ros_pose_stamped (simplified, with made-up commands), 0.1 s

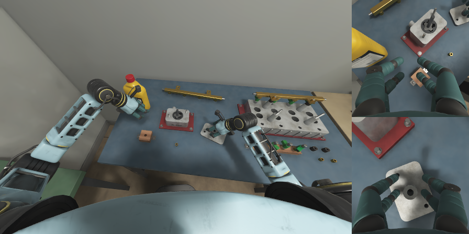R 436 -238 45, 35 26 -90, 59 -80 0, 46, tips 19 -31 131, 19 31 131, -19 31 131, -19 -31 131. L 490 145 176, 28 -38 -88, -81 -59 0, 26, tips 19 21 131, 19 -21 131, -19 -21 131, -19 21 131. Base. Head -3 56. Camera 124 -4 648, 56 -3 -83, -5 -100 0
right_pose: {position: {x: 0.4364, y: -0.2383, z: 0.0445}, orientation: {x: -0.926, y: -0.304, z: -0.212, w: 0.070}}
right_gripper: {position: 0.0455}
right_thumb: {thumb_x: 0.0186, thumb_y: -0.0309, thumb_z: 0.1312}
right_index: {index_x: 0.0186, index_y: 0.0309, index_z: 0.1311}
right_middle: {middle_x: -0.0186, middle_y: 0.0309, middle_z: 0.1311}
right_ring: {ring_x: -0.0186, ring_y: -0.0309, ring_z: 0.1311}
left_pose: {position: {x: 0.4896, y: 0.1446, z: 0.1760}, orientation: {x: 0.865, y: -0.439, z: 0.217, w: 0.109}}
left_gripper: {position: 0.0256}
left_thumb: {thumb_x: 0.0186, thumb_y: 0.0209, thumb_z: 0.1313}
left_index: {index_x: 0.0186, index_y: -0.0208, index_z: 0.1311}
left_middle: {middle_x: -0.0186, middle_y: -0.0209, middle_z: 0.1311}
left_ring: {ring_x: -0.0186, ring_y: 0.0208, ring_z: 0.1310}
base: {forward: 0.0000, left: 0.0000, turn_left: 0.000}
head: {pan: -0.053, tilt: 0.976}

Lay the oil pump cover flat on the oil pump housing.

right_pose: {position: {x: 0.4365, y: -0.2382, z: 0.0404}, orientation: {x: -0.926, y: -0.304, z: -0.212, w: 0.070}}
right_thumb: {thumb_x: 0.0186, thumb_y: -0.0311, thumb_z: 0.1312}
right_index: {index_x: 0.0186, index_y: 0.0302, index_z: 0.1316}
right_middle: {middle_x: -0.0186, middle_y: 0.0302, middle_z: 0.1316}
right_ring: {ring_x: -0.0186, ring_y: -0.0302, ring_z: 0.1316}
left_pose: {position: {x: 0.4896, y: 0.1447, z: 0.1759}, orientation: {x: 0.865, y: -0.439, z: 0.217, w: 0.109}}
left_gripper: {position: 0.0258}
left_thumb: {thumb_x: 0.0186, thumb_y: 0.0213, thumb_z: 0.1305}
left_index: {index_x: 0.0186, index_y: -0.0213, index_z: 0.1307}
left_middle: {middle_x: -0.0186, middle_y: -0.0208, middle_z: 0.1314}
left_ring: {ring_x: -0.0186, ring_y: 0.0207, ring_z: 0.1313}
